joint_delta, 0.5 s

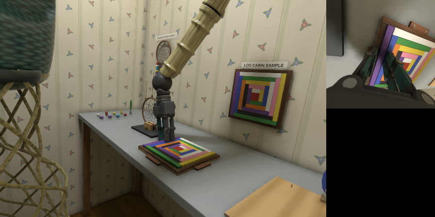R joints 111 41 15 125 -108 -46 -70, 460 -366 37, -14 -22 -97, -48 -84 26, 27. Torso joints 778. Camera -221 -586 289, 92 33 -18, 35 -93 8

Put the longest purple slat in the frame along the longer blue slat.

R523508495512508499490540 T501
